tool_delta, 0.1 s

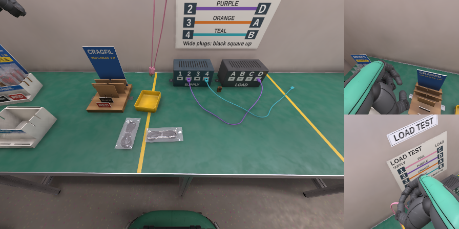R -11 -47 390, -62 56 56, 67 0 74, 0, tips 18 38 107, 19 50 109, 6 45 63, -10 43 55, -22 42 51. L -336 67 354, 33 90 26, 63 -1 -78, 5, tips 17 -32 107, 18 -61 108, 6 -44 74, -10 -40 66, -22 -39 59. Base. Head 0 35. Camera 389, 0 76 65, 100 0 0

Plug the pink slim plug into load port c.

R501498502500500500500t501510494i502489492m500500500r500500500l500500500 L498499500500500500501t501500500i500499500m500500500r500500500l501500500 B501482500
